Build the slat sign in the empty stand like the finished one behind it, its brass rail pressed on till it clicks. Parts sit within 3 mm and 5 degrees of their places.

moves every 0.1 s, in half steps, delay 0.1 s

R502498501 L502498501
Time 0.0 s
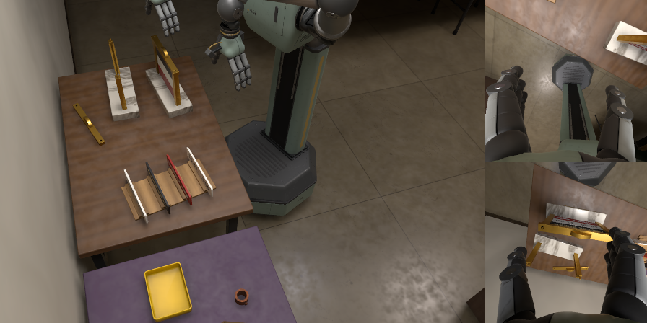C551 R441721590500600499564500423126t500425645i523574647m500574647r477574647e447639664 L504728531501600500436501576126t500576645i523426647m500426647r477426647e570639498

B501502502
B505508507
B511517513
B516525519
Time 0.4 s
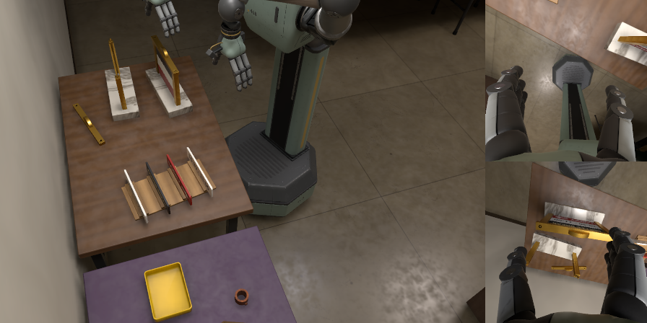C551 R441721587500600499565499424126t500425645i523574647m500574647r477574647e446639661 L505727528501600500435501576126t500576645i523426647m500426647r477426647e572638496

B520533525
B524540532
B527546536
B529550539
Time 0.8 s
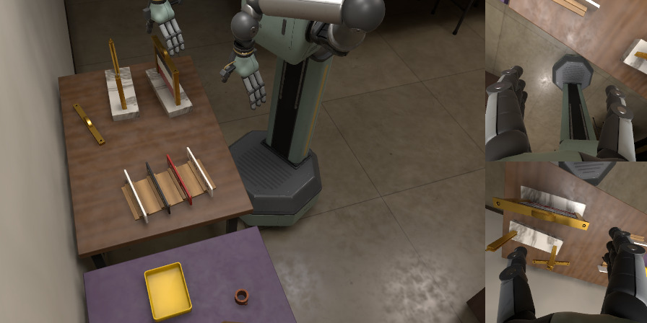C551 R447721558500600499571500430126t500425645i523574647m500574647r477574647e446639636 L516728505501600500428501570126t500576645i523426647m500426647r477426647e583639481

B531554543
B533557545
B534558546
B534559546
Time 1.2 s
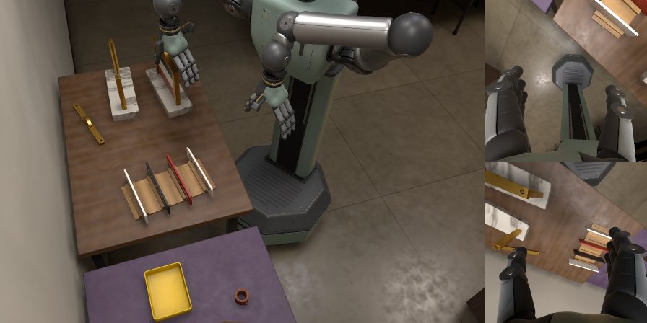C551 R461721516500600499580499440126t500425645i523574647m500574647r477574647e449639596 L536728473501600500420501560126t500576645i523426647m500426647r477426647e605639459

B533557545
B532555544
L503498505 B530551541
B527547537
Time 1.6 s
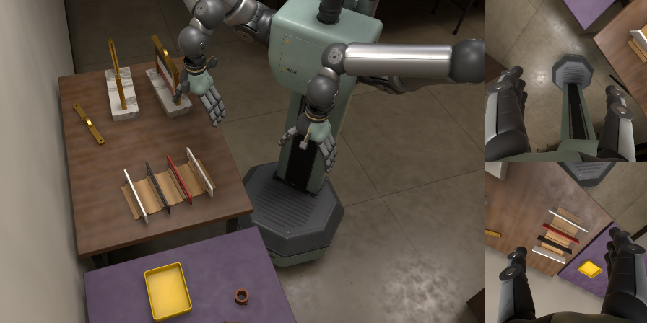C551 R482721475500600500588500452126t500425645i523574647m500574647r477574647e459639552 L562728443501600501412501548126t500576645i523426647m500426647r477426647e633638438

B524541532
B521535528
B517527522
B513520516
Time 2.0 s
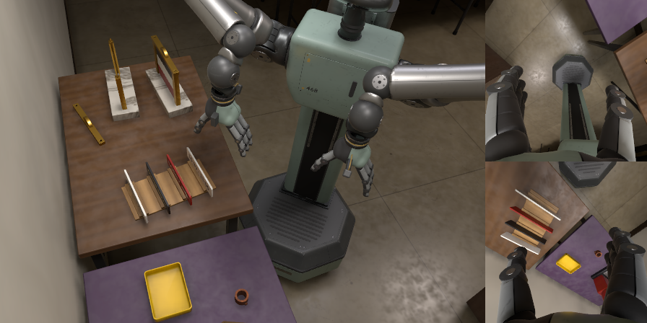C551 R500721449500600500592500460126t500425645i523574647m500574647r477574647e470639521 L583728424501600501408500540126t500576645i523426647m500426647r477426647e655639425

B508512509
hold
hold
R486512511501494498500e501498502 B500500500
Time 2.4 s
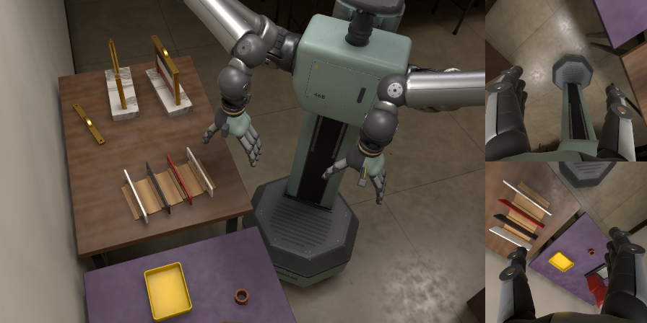C551 R505721442500600500593500462126t500425645i523574647m500574647r477574647e474639511 L588728419501600501407500538126t500576645i523426647m500426647r477426647e662638422

R476528512501486498500t500504500i500496500m500496500r500496500e497500512
R464546514501476498500t500507500i500493500m500493500r500493500e480516517
R453560519499470496500t500510500i500490500m500490500r500490500
R445570525500466494500t500510500i500489500m500489500r500489500
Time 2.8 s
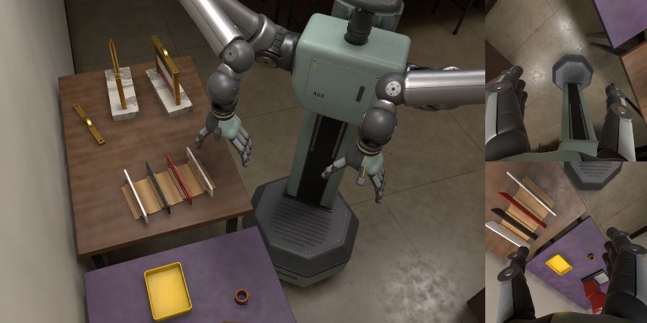C551 R499727445501600500596499472124t500428645i523570647m500570647r477570647e473641514 L588728420501600501407501538126t500576645i523426647m500426647r477426647e661638421

R439572530500464494500t500509500i500489500m500489500r500489500
R441572530500464494500t500508500i500489500m500489500r500489500
R441572528500462494500i500489500m500489500r500489500
R442572527501462496500t500506499i500489499m500489499r500489499
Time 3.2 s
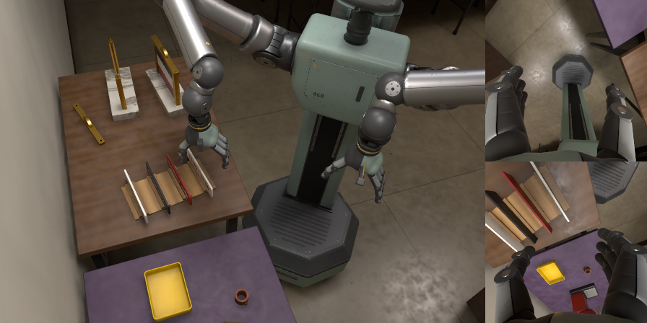C551 R487743450507600501600493498100t500439646i523557647m500557647r477557647e464650519 L587728420501600501407501538126t500576645i523426647m500426647r477426647e662639421

R444574527501464496500t500507499i500489499m500489499r500489499
R446574526499464496500t500508499i500489500m500489500r500489500
R449574524499464496500t500509499i500489500m500489500r500489500
R459574519499466496500t500509499i500488500m500488500r500488500e484536489
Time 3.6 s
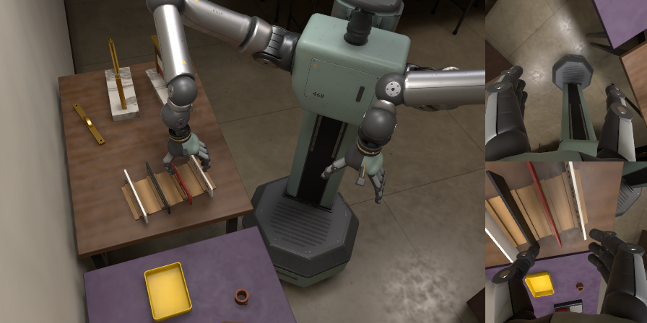C551 R474760456510599504596489526081t500446645i523544646m500544646r477544646e459659521 L587728420501600501407501538126t500576645i523426647m500426647r477426647e662639421

R471572514501470496500t500510500i500488500m500488500r500488500e487534481
R485554508501480498500t500510500i500488500m500488500r500488500e491522481
R497534503t500511500i500488500m500488500r500488500
R502514501498498499500t500511500i500488500m500488500r500488500
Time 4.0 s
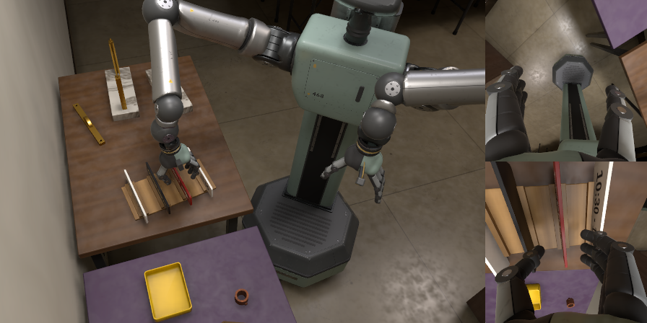C551 R466776459512599507587486547055t500457645i523529646m500529646r477529646e456666519 L587728419501600501407501538126t500576645i523426647m500426647r477426647e662639421

Rt500512500i500494500m500494500r500494500
Rt500512500i500495500m500495500r500495500
Rt500512500i500497500m500497500r500497500
Rt500512500i500497500m500497500r500497500
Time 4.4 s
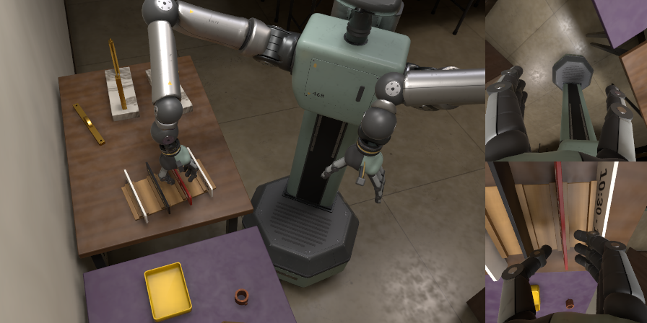C551 R466777459513599506587486547034t500469645i523521646m500521646r477521646e456667518 L587728420501600501407501538126t500576645i523426647m500426647r477426647e662638421

Rt500503500
R504496501t500514495i500491497m500491497r500491497
R506494502t500501500i500499500m500499500r500499500
Rt500504501
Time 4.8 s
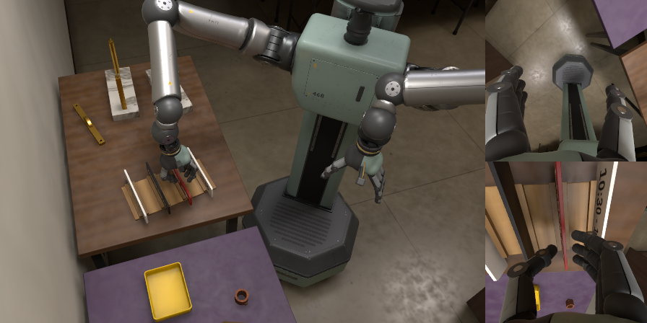C551 R467777459513599506587486547018t500479643i523515645m500515645r477515645e456667518 L587728420501600501407501538126t500576645i523426647m500426647r477426647e662638421

Rt500508498i500497499m500497499r500497499
Rt500498501i500502501m500502501r500502501
Rt500501500i500501500m500501500r500501500
R501506502t500499502i500500501m500500501r500500501
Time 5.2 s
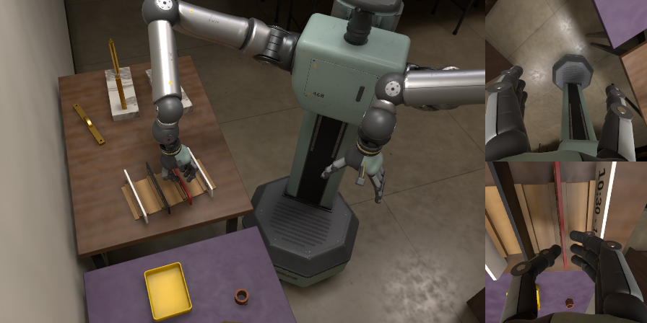C551 R467777459513599506587486547015t500482643i523515646m500515646r477515646e456667519 L587728420501600501407501538126t500576645i523426647m500426647r477426647e662638421

R500518506t500502502i500496501m500496501r500496501
R498530508498500499500t500503501i500496501m500496501r500496501
R498536506t500505500i500495500m500495500r500495500
R501532504t500506500i500494500m500494500r500494500
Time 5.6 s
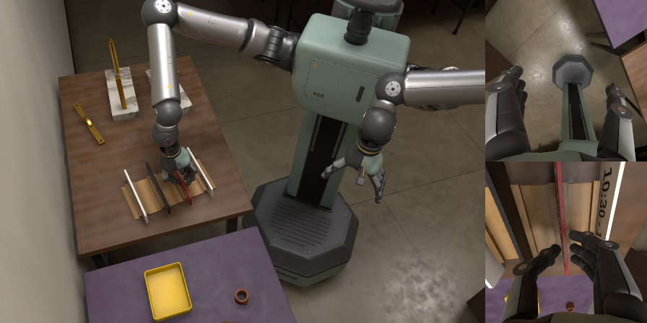C551 R466782460513599506587486547012t500483645i523513647m500513647r477513647e455668518 L587728420501600501407501538126t500576645i523426647m500426647r477426647e662638421

R502522501t500506500i500494500m500494500r500494500
R504512501t500505500i500495500m500495500r500495500
R504504501t500501500
Rt500514493i500492496m500492496r500493496
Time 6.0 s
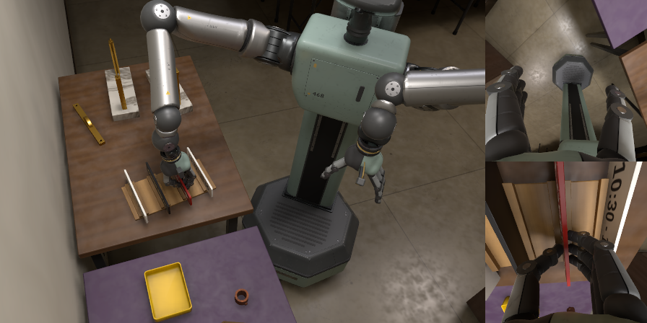C551 R466786460513599506587486547003t500488646i523509647m500508647r477508647e454671517 L587728420501600501407501538126t500576645i523426647m500426647r477426647e662638421

Rt500527483i500485492m500485492r500486492
Rt500536474i500479489m500480489r500480489
Ri500480489r500481490
Rt500534476
